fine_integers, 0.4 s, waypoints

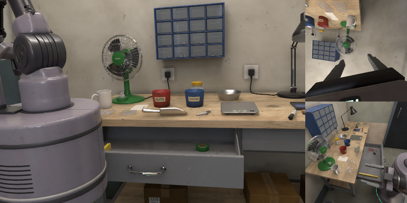R 428 237 475, 98 -14 -14, 9 94 -33, 84. Camera -740 -514 520, 95 23 -21, 22 -97 -6
42848,23669,47524,-1693,17149,-3517,8398

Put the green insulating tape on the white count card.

46200,12367,39441,-3035,20858,-6393,8400
